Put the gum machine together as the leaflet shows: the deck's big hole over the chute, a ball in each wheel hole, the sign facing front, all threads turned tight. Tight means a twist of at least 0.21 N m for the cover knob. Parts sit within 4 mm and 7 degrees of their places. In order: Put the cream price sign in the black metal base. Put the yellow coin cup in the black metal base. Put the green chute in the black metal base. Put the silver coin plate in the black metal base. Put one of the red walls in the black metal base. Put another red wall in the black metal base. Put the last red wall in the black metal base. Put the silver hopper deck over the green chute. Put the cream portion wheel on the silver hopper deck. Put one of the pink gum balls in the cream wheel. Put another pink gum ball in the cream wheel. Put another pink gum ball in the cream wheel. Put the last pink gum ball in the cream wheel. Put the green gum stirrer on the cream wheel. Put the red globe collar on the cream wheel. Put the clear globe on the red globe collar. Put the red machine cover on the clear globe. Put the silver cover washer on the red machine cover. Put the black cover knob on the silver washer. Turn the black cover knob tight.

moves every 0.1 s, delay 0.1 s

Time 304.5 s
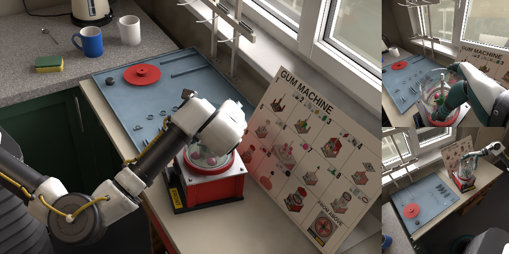C542 R512685461465579551566483573096t515479618i521613620m504610624r488606621l472604602e445677384

hold
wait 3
R498499500
R498501500
R498501500
R498500500
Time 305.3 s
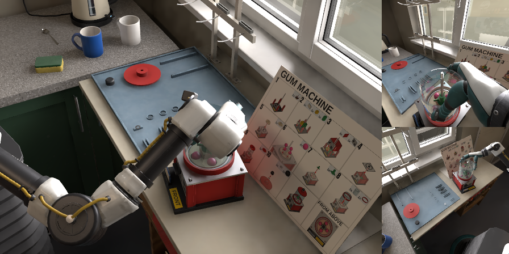C542 R512687461465579551566483573096t515479618i521613620m504610624r488606621l472604602e445678384

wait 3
Rt501503502i498492503m501496501
Rt499500500i500500501m500500501
Rt500498499i500502499m500502499r500502499l500502499
Rt499496497i500503497m500503497r500505498l500505497
Rt500492495i499508493m501511491r500516490l500512491
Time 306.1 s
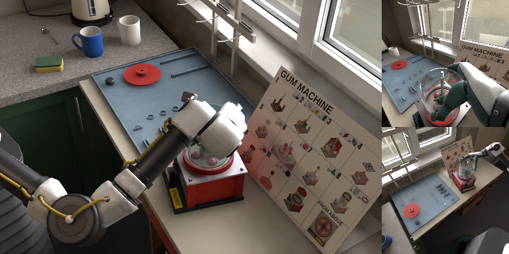C542 R512687461465579551566483573096t516478618i522616619m503612624r488607621l472604602e445677383

Rt501488490i499511490m501516487r500514491l499514488
Rt497491491i500508493m501512491l499511490
Rt498496493i500503497m500505496r500507495l499507493
Rt498500496
Rt499501499i500499501m500499501
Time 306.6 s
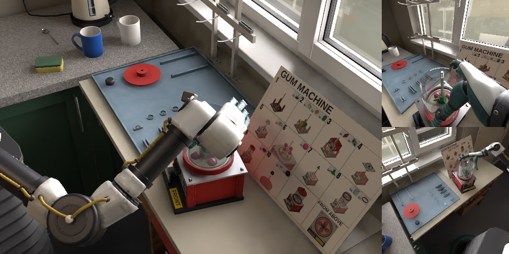C542 R512687461465579551566483573096t515464606i521626610m504627611r488623611l471620589e445677384

hold
Rt501499498
Rt502499498
Rt503499499
hold
hold
Rt502499500
hold
hold
Rt501501501
hold
Rt500502502
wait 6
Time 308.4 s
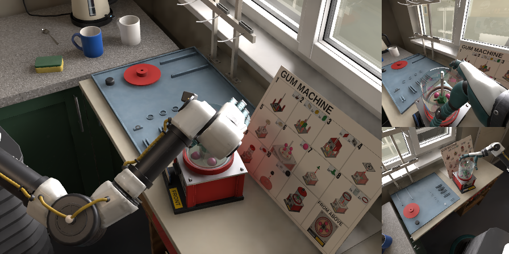C542 R512687461465579551566483573096t516466608i521625611m504626612r488626609l470621588e445677384

R500495499t499501501
R502490496
R503484494t499500500
R504479491t500501502
R504481492
hold
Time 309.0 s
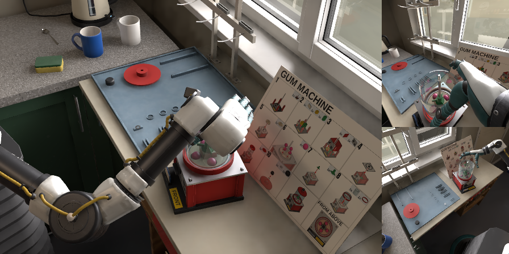C542 R513682459465579551566483573096t515467609i521625611m504626612r488626609l470621588e446676385

hold
hold
R498498500
R498497500
R498492500e500495501
R498485500e500488501
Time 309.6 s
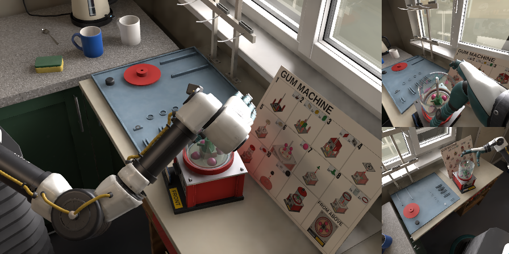C542 R514679458465579551566483573096t515468611i521625611m504626612r488626609l470621588e447676386

R498476500e500481502
R498471500e501478504
R498471501e501478505
R499474501e501478504
R499477501e500478503
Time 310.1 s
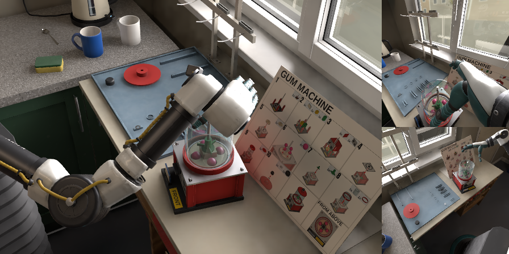C542 R514667458465579551566483573096t515468611i521625611m504626612r488626609l470621588e447667387

R499479500e499478501
R499484500e498480499
hold
R498497501
hold
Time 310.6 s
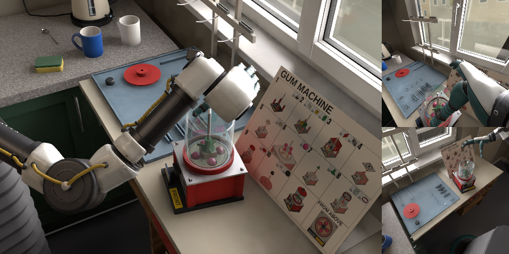C542 R514660458465579551566483573096t515468611i521625611m504626612r488626609l470621588e447657388

hold
hold
hold
R496497513498498498500
R494499527497496496500
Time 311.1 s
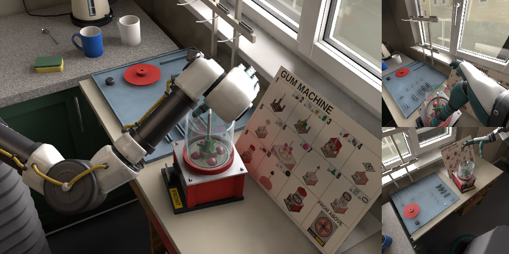C542 R514660458465579550566483573096t515468611i521625611m504626612r488626609l470621588e447658388

R490507542496494495500
R488515548495492494500
R486522551494491493500
R485526551494490491500
R484528550494489491500
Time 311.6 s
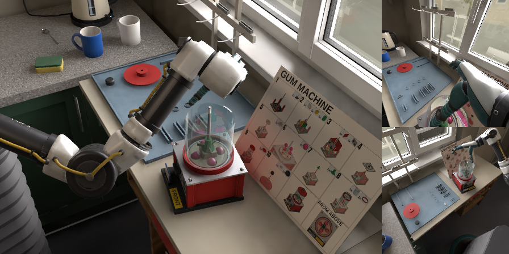C542 R510668479467586539554484582096t515468611i521625611m504626612r488626609l470621588e450668407

R483529550493488491500
R483530548493488490500
R483533548493488490500
R483535547492488490500
R482535546492489490500
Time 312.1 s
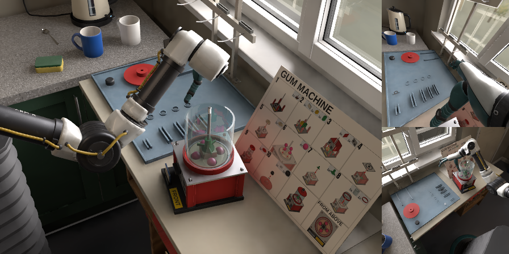C542 R502685503475594522534487593096t515468611i521625611m504626612r488626609l470621588e446678434

R482536544492489490500
R483537541493489491500
R485537536494490491500
R487534529495492492500
R490529520496494494500
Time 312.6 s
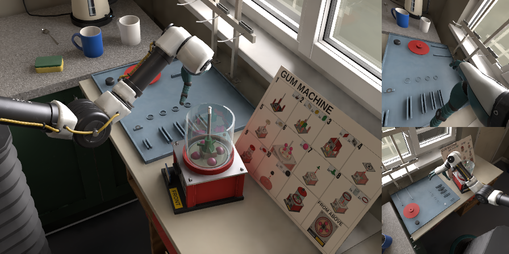C542 R495705524487599507514495599096t515468611i521625611m504626612r488626609l470621588e436681457

R493523512497495496500
R496513505
hold
hold
hold
R498498501 B501502505
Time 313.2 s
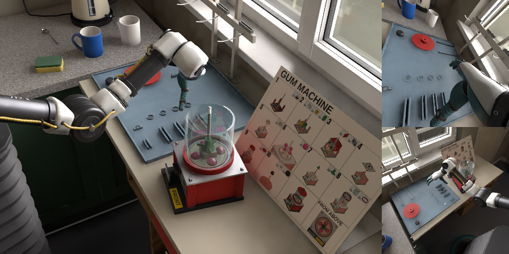C542 R494713528492600502508498600096t515468611i521625611m504626612r488626609l470621588e432682463

B503507518
B505513536
B507518551
B508521558
B508522559
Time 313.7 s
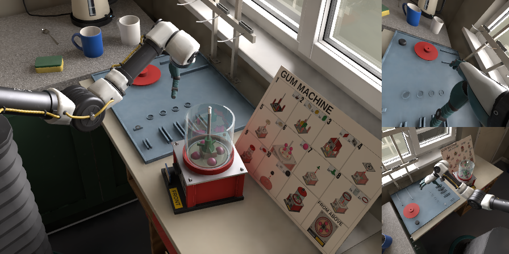C542 R484713547491600502499498600096t515468611i521625611m504626612r488626609l470621588e428682476

R499498498500500499500 B507519551
B506514537
B503507519
hold
hold
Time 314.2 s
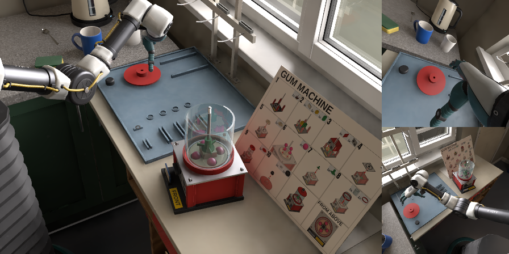C542 R463713577492600500483499599096t515468611i521625611m504626612r488626609l470621588e420683497

hold
hold
R497498503
hold
hold
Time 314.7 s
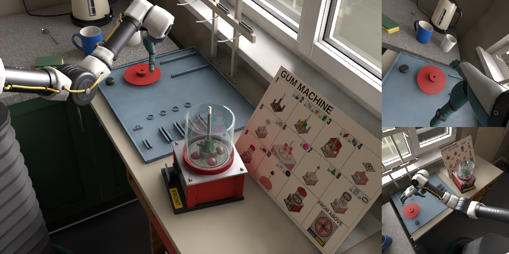C542 R464713576492600500483498599096t515468611i521625611m504626612r488626609l470621588e420682498

hold
hold
hold
hold
Rt500501501i501498502
